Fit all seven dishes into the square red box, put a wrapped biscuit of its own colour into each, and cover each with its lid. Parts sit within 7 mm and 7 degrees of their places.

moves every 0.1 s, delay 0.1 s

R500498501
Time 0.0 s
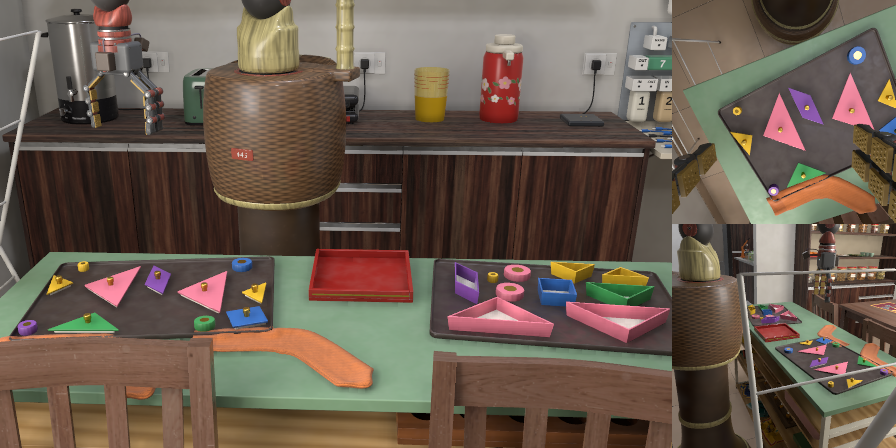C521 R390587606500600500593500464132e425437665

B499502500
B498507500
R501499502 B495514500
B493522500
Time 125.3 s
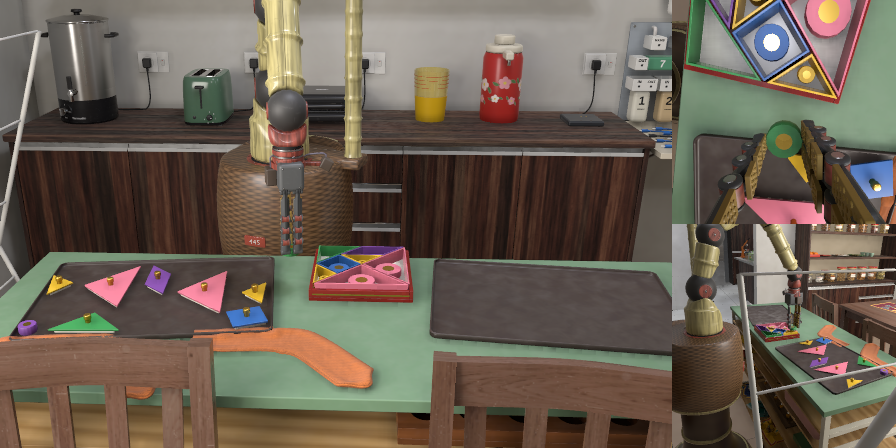C521 R480643598500600499522499403037e469491662

R536502546
R531504540
R525506533
R520508525
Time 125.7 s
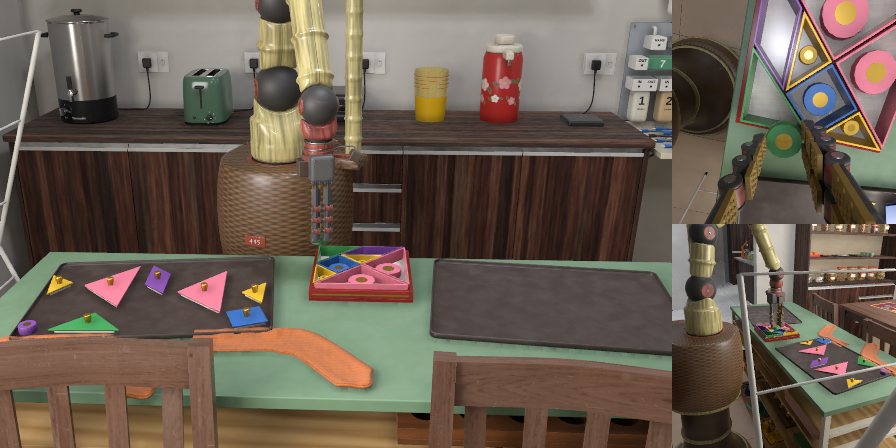C521 R493645615500600499522499403037e475489670

R512510517501500499500
R507509510
R502505505
hold
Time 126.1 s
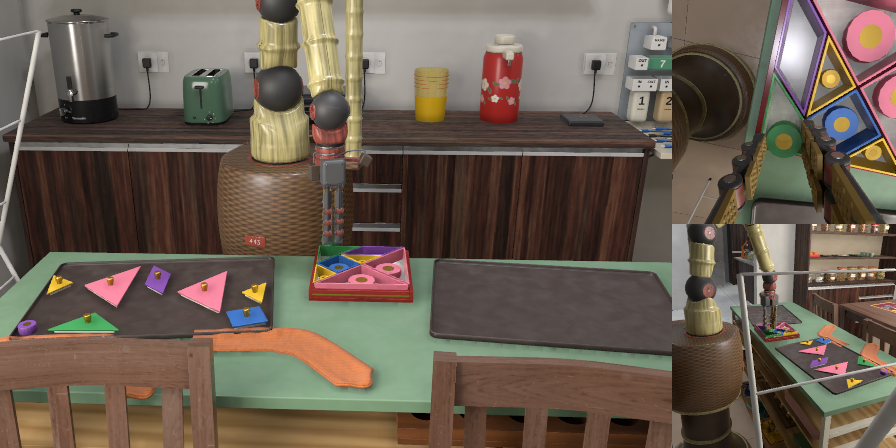C521 R497649620500600500522500403037e478490670

hold
R500498501
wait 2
R500499500
hold
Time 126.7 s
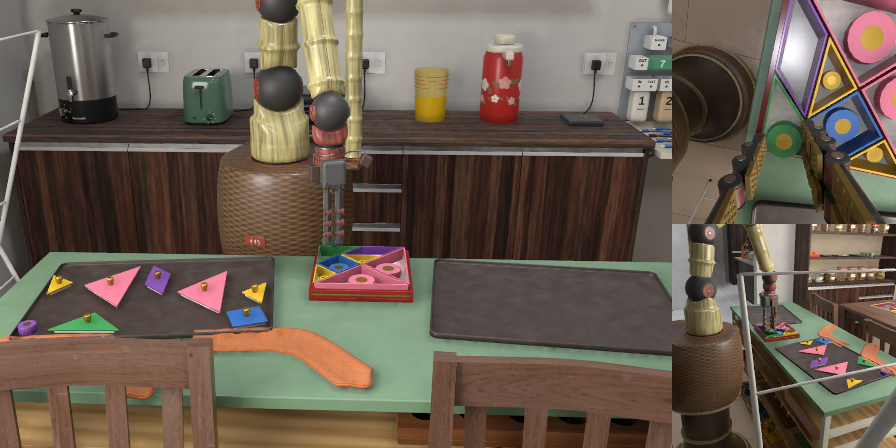C521 R497649620500600500522500402037e478490669

hold
hold
R499504501
R499510501
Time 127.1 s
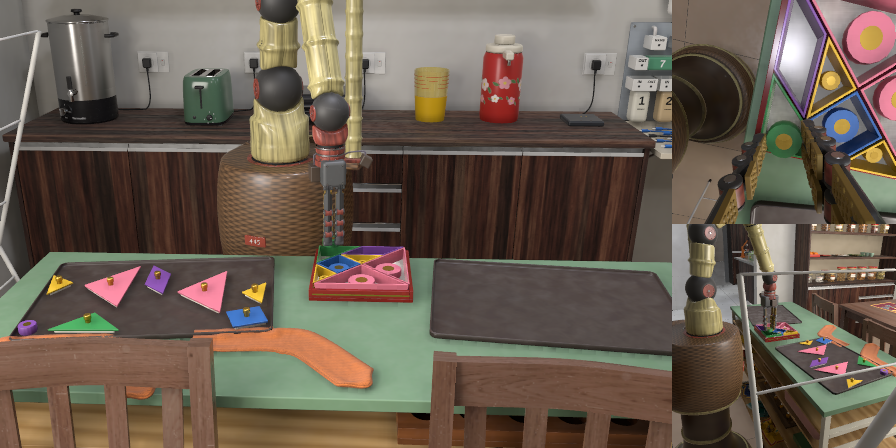C521 R497650620500600500522500402037e478490669

R499513501
R499510501500500500508
R499504501
R500500501
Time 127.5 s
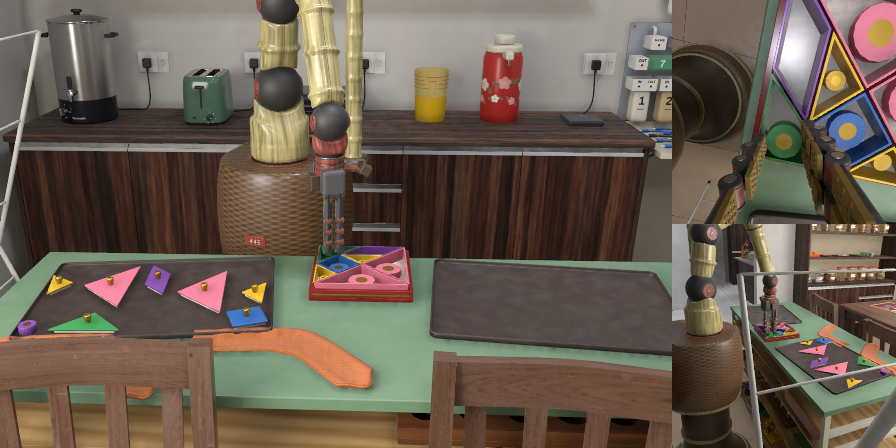C521 R497655619500600500522500403037e479493665

hold
hold
hold
hold
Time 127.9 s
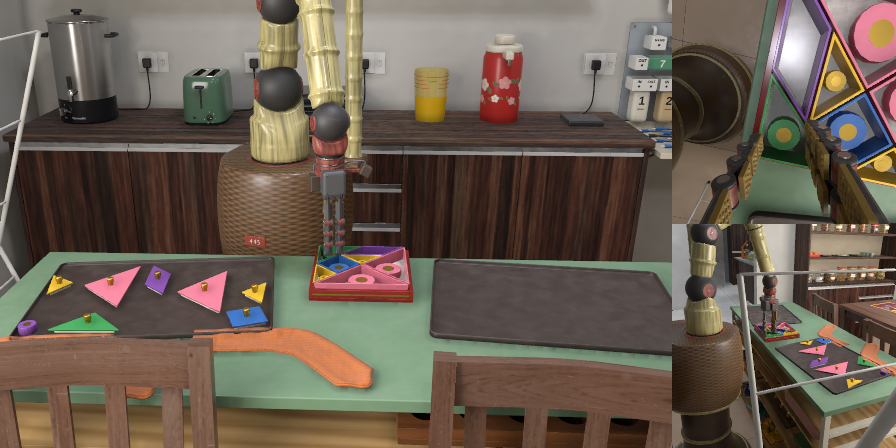C521 R497655619500600500522500403046e479493665

hold
hold
R499498502
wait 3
R498486501
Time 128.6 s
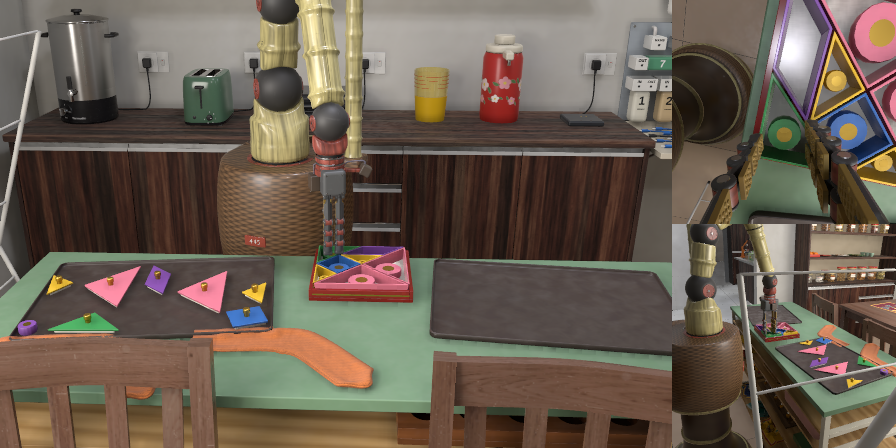C521 R497655620500600500522500403046e479493665

R495475499500500500503
R482470491
R466475484
R453482475
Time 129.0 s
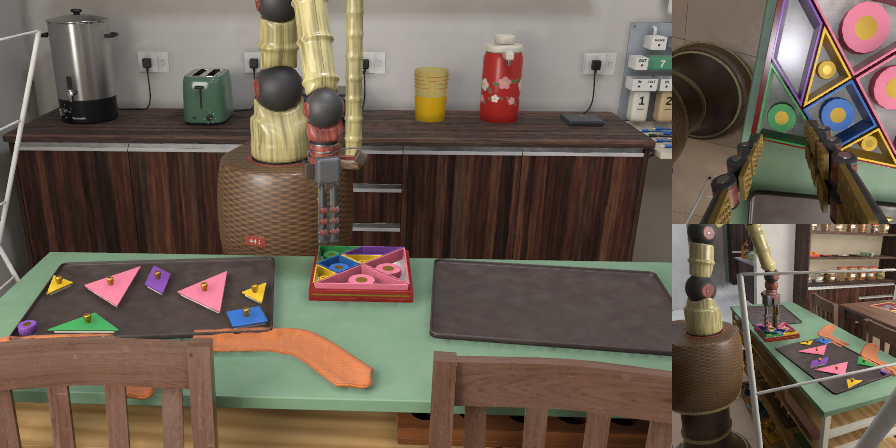C521 R490645616501600500522500403046e473488671

R445489471
R442495469
R442497469
R442498469
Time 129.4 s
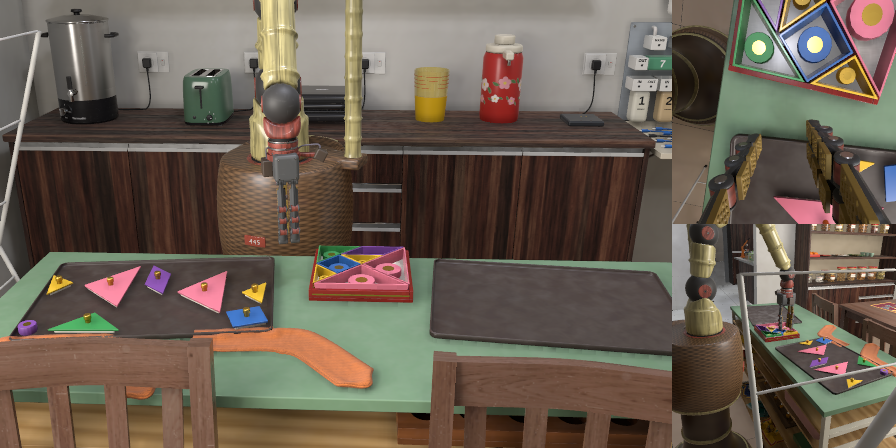C521 R467642603501600500522500403049e463489666

R441499470
R441500470
R441499470
R442499469
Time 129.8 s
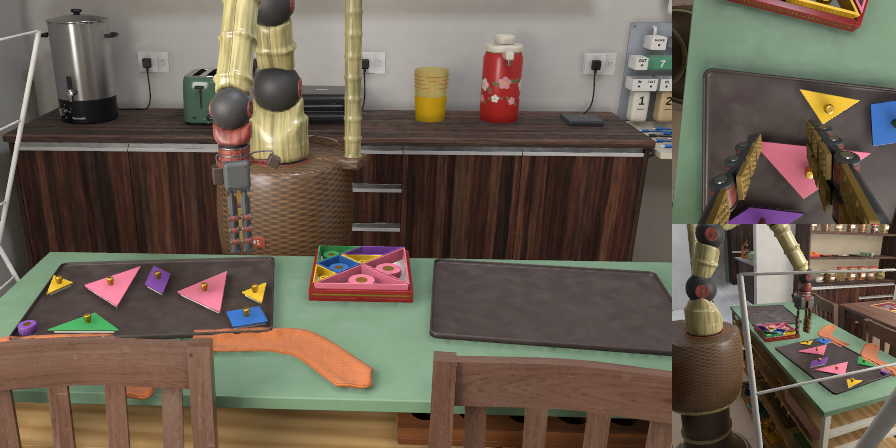C521 R443642590501600501522500403049e452494658

R442499469
R441500469
R441499469
R441499469
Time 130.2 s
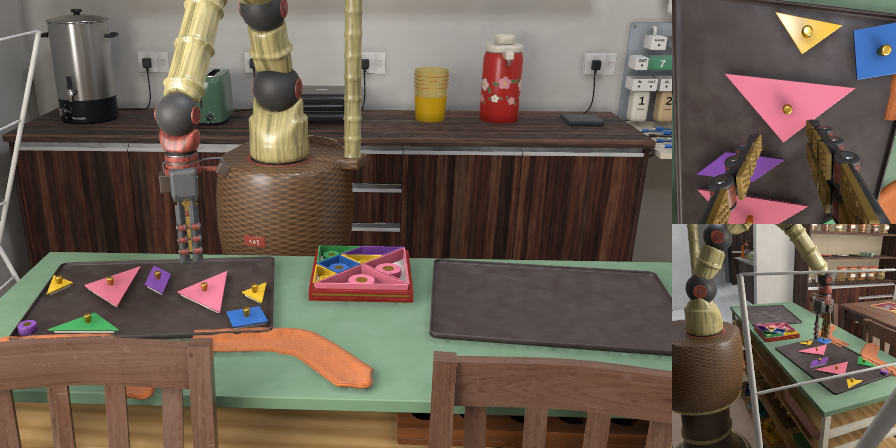C521 R422642578501600501522500402049e443499652

R441499470
R441499469
R442500469
R442499469
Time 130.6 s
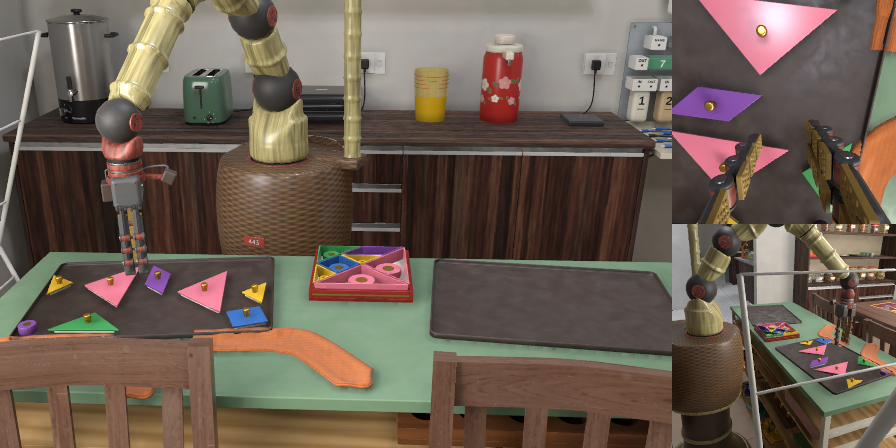C521 R395642564501600501522501403049e428511641

R442499470
R443500471
R446502472
R452503475
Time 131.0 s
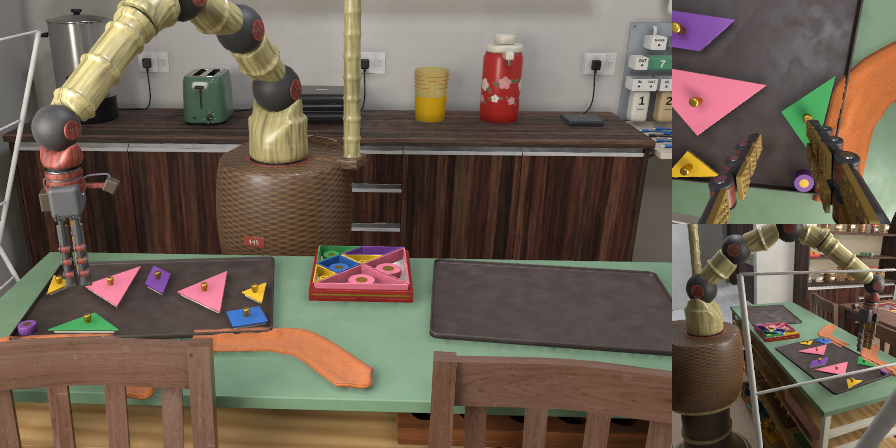C521 R371643551501600501522501403049e415525633

R459504478
R468506483
R476508487
R484509492
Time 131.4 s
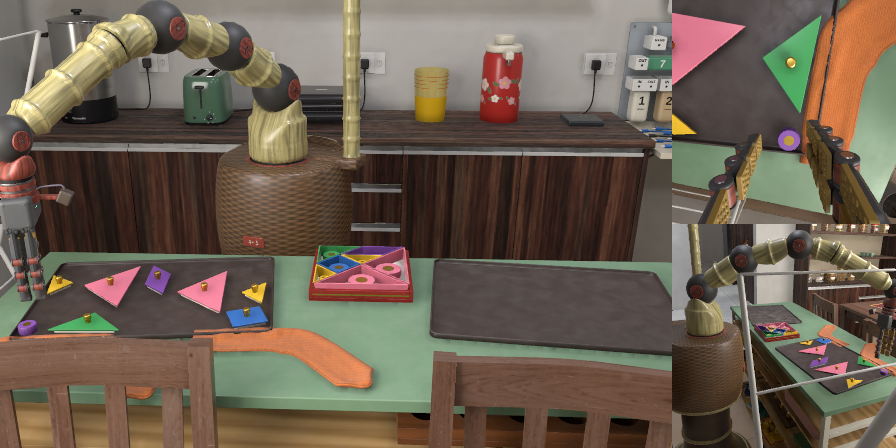C521 R357645543501600501522501403049e407540628

R492509496
R498505499
hold
R501498501
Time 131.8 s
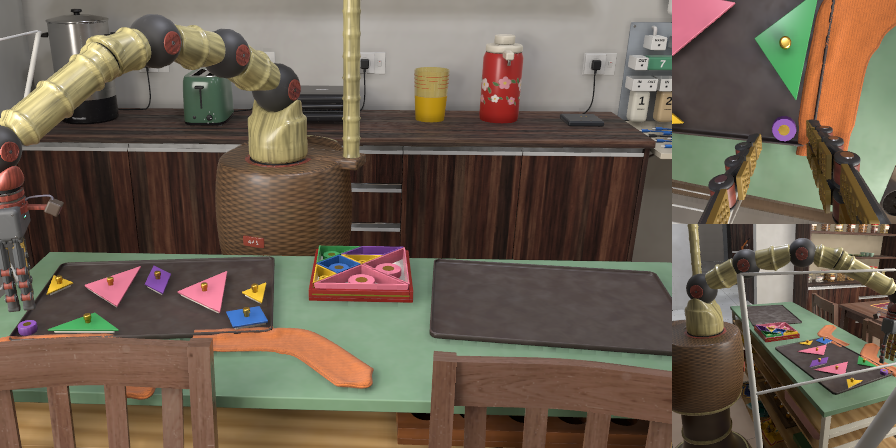C521 R354648542500600500522500402049e406543627

hold
R501500501
R499508501
R497517501
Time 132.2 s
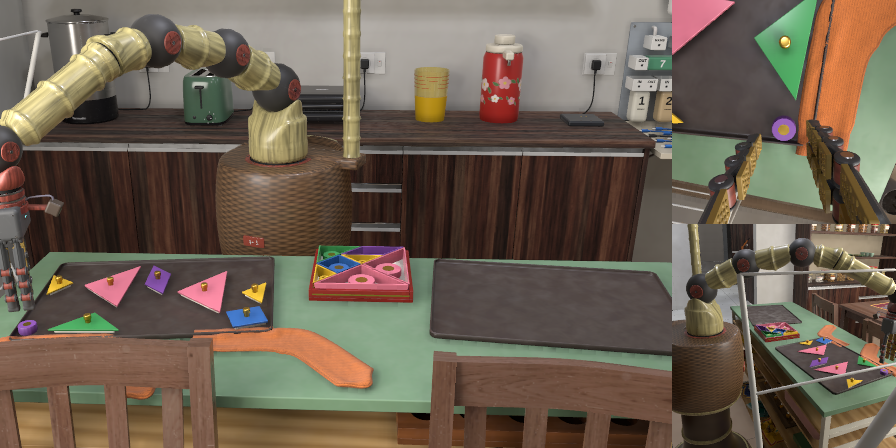C521 R354649541500600500522500403049e406544627

R497522501
R499521500
R501517501
R501512502500500500482
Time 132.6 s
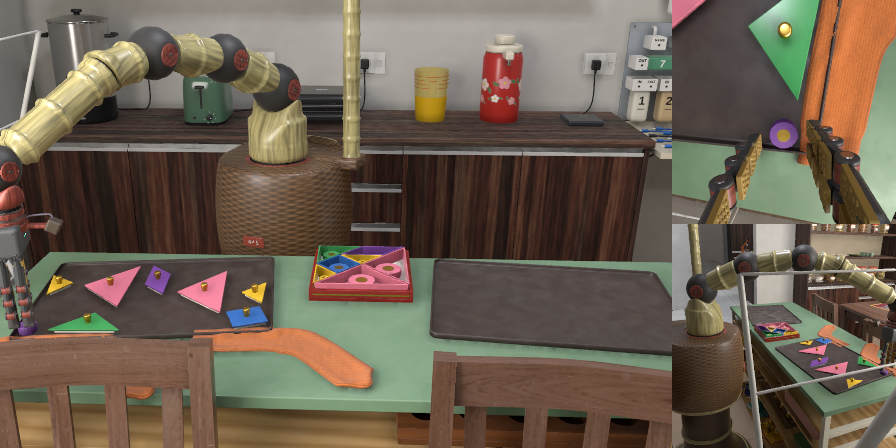C521 R353659541500600500522500403049e404550625

R501506501
hold
R501499501
hold
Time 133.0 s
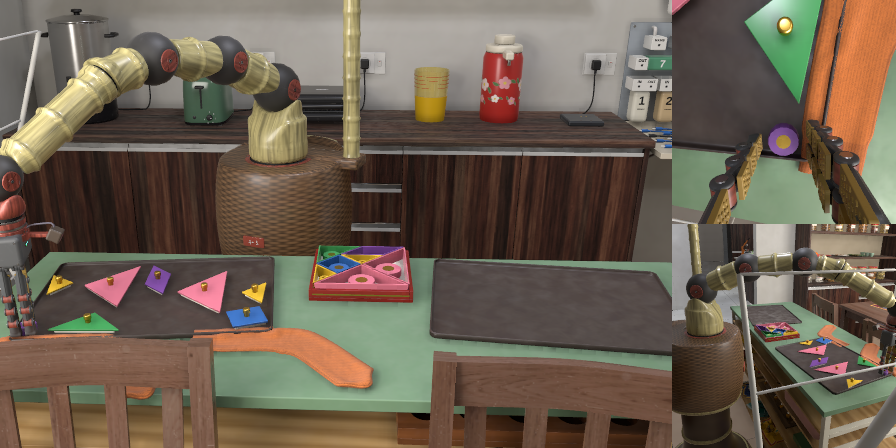C521 R353661541500600501522500403042e404552625

hold
hold
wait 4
R502498501
hold
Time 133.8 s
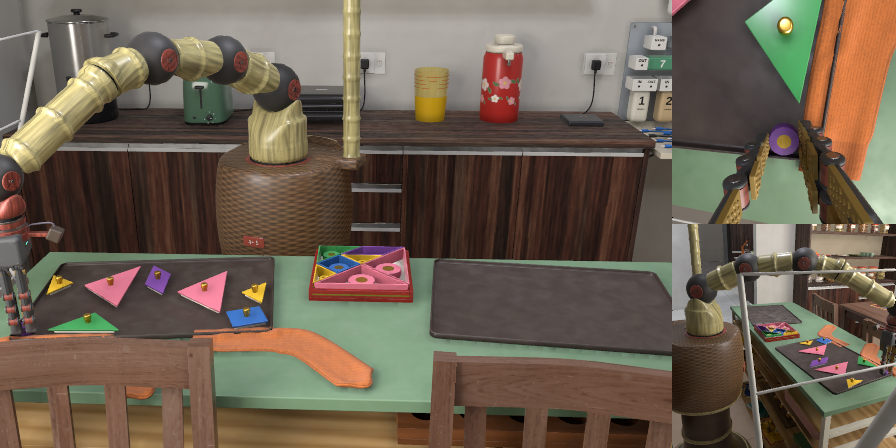C521 R353661541500600501522500403032e404552625

hold
hold
R501485502
R503472502
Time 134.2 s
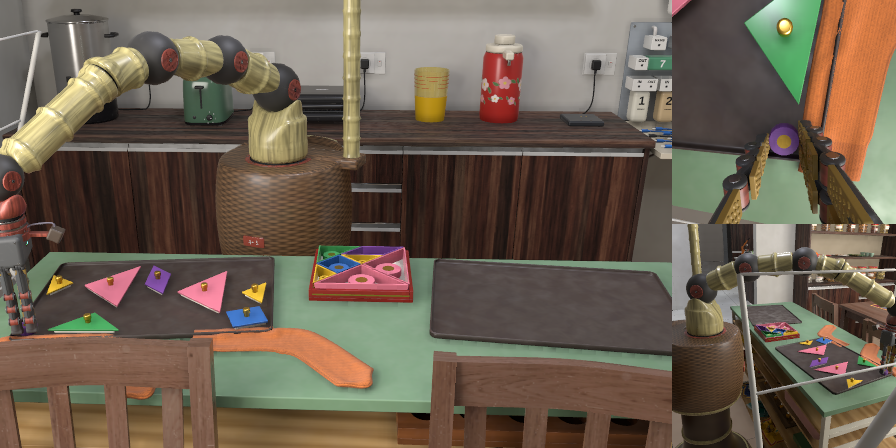C521 R353661541500600501522501403032e404551625

R513461506
R528463514
R543470520
R553480525
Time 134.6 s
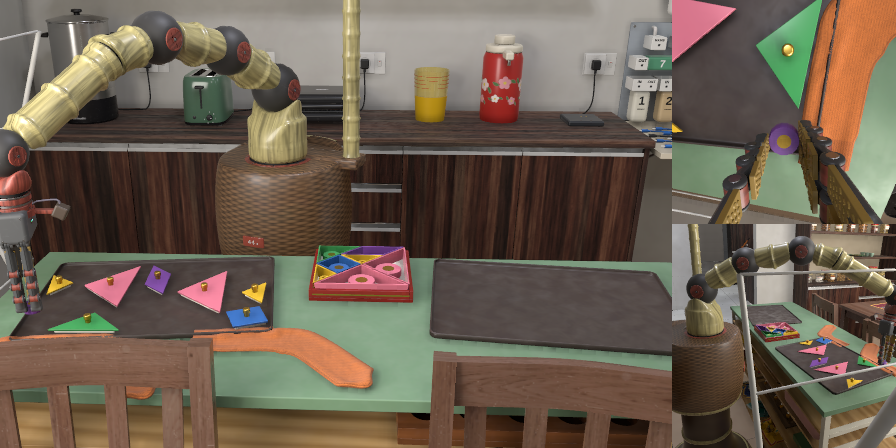C521 R360647545500600500522500403032e411533630

R559490528
R560494528
R560498528
R559498528500500499500
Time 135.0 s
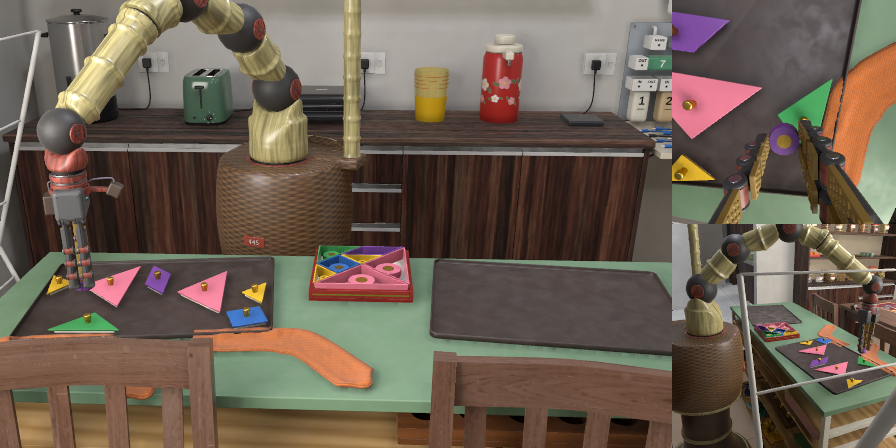C521 R384643556499600500522500403032e424516638

R559499529
R559498529
R560498529
R559498528
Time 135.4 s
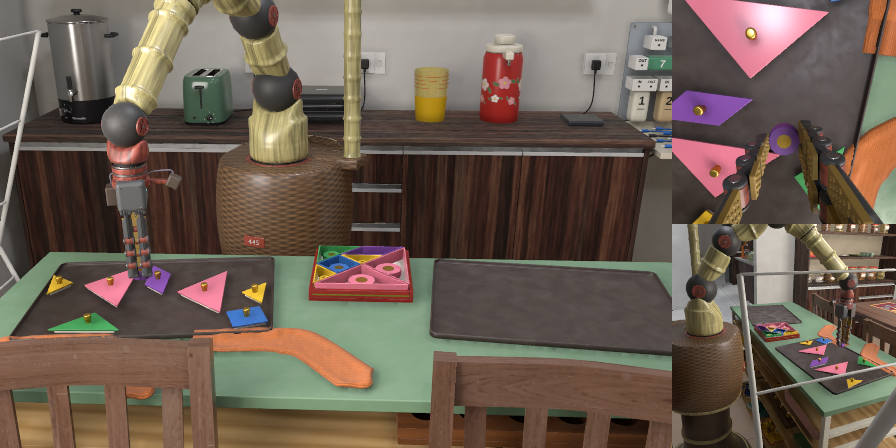C521 R409644567500600499522499403032e437505645

R559499528
R558499528
R558499529
R558498528
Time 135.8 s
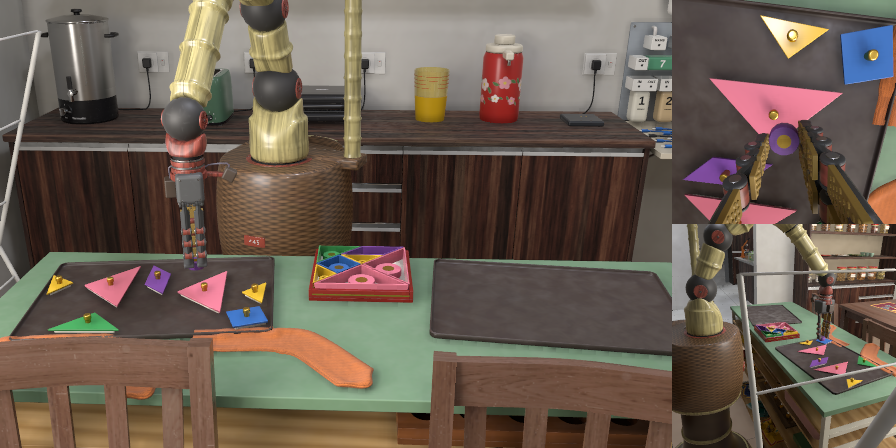C521 R434644579500600499522499403032e449498652

R559498529
R559498528
R559498528
R558499528
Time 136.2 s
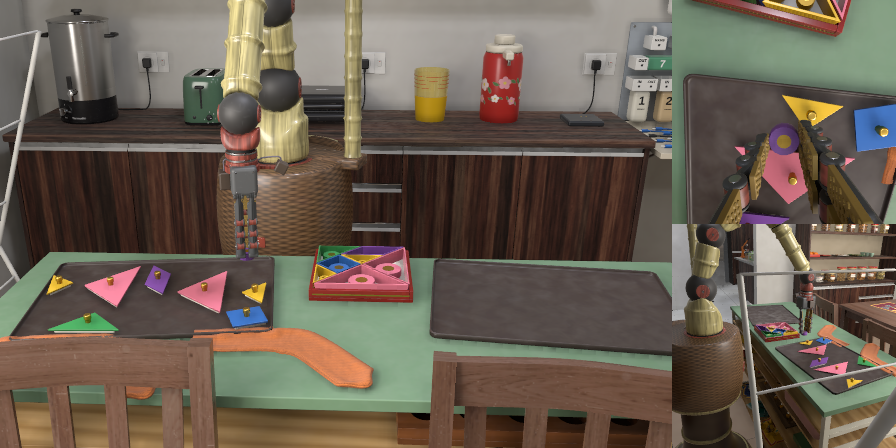C521 R459643590500600499522499403032e461494659

R558498527
R559498527
R559498528
R558499528
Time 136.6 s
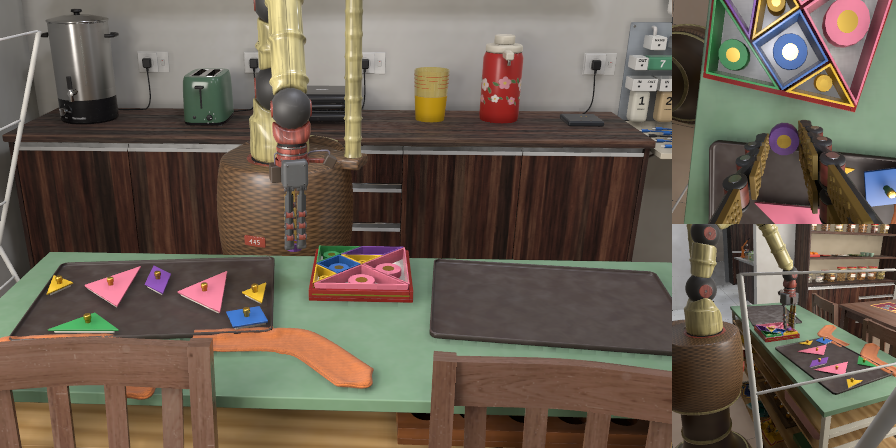C521 R483643602500600499522499403032e472491666

R557500527500500499500
R555500525
R549501523
R542503520
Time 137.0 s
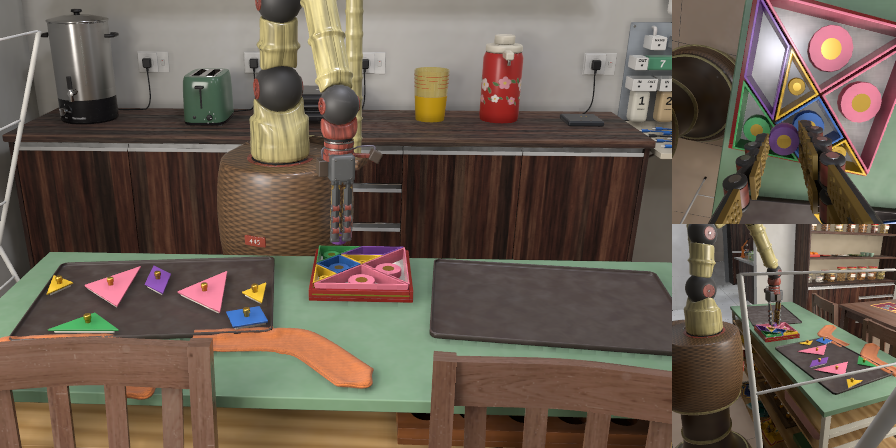C521 R504644612499600499522499403032e480491670

R534506516
R527508512
R517509508
R509509504
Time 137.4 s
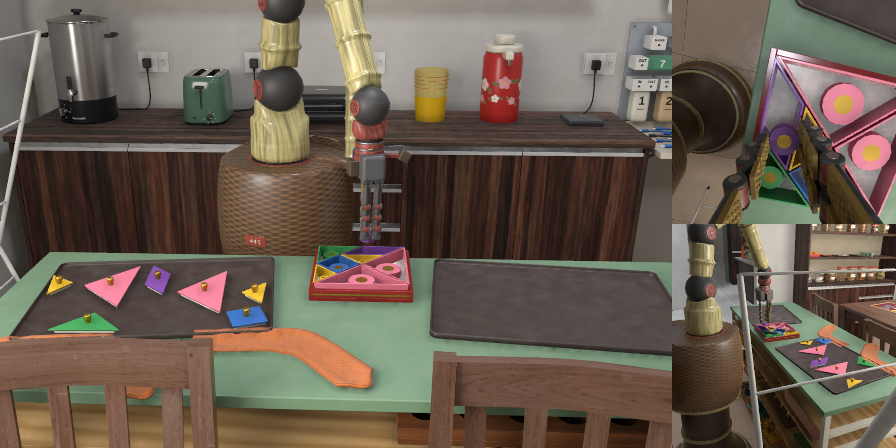C521 R520647619500600499522499403032e488493671

R503505502
hold
hold
hold
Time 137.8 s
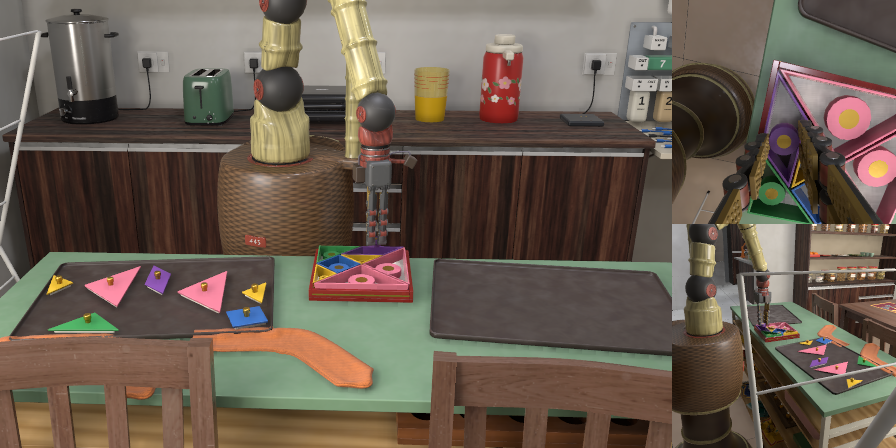C521 R521650620500600500522500403032e489494670

hold
R499498500
hold
hold
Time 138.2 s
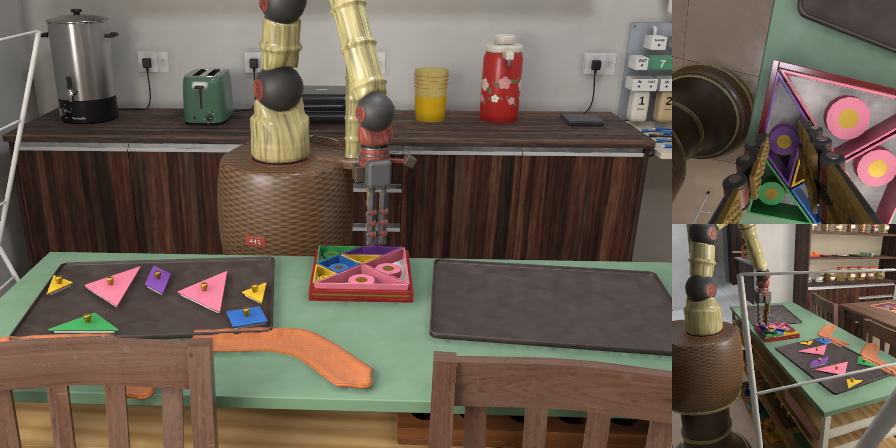C521 R521650620501600500522500403032e489494670

hold
R499504501
R498510502
R498513502
R499510501500500500508
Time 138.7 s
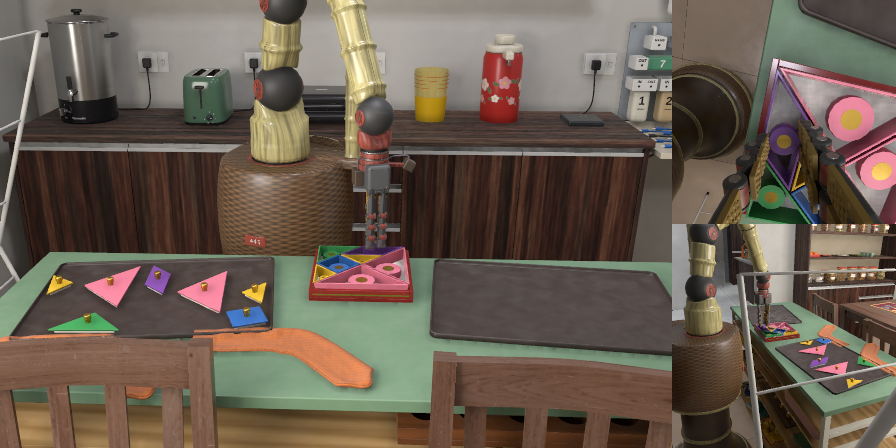C521 R521653620500600500522500403032e490496667

R500505501
hold
hold
hold
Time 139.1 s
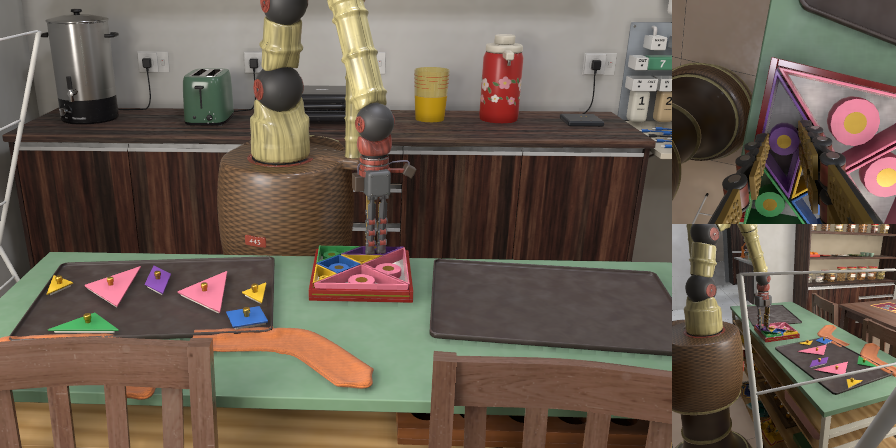C521 R521655620500600500522500403037e491497666

hold
hold
hold
R498486501
R494475500500500500490
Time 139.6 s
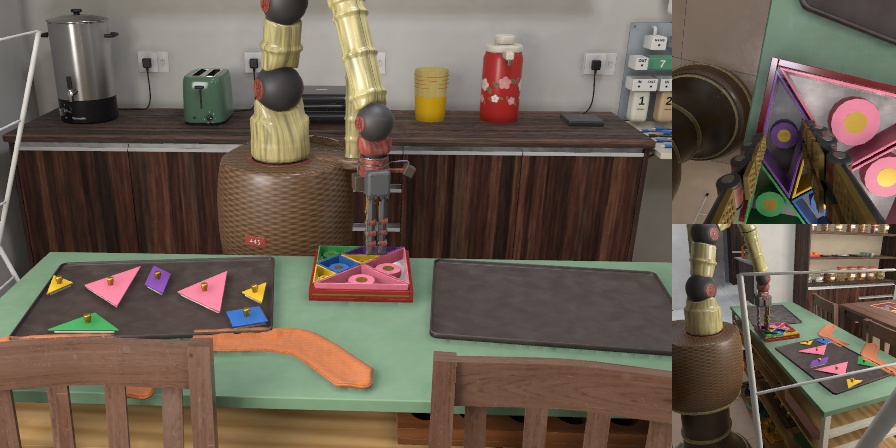C521 R521654620500600500522500403040e490496667

R480470497
R464475495
R449482492
R440488490
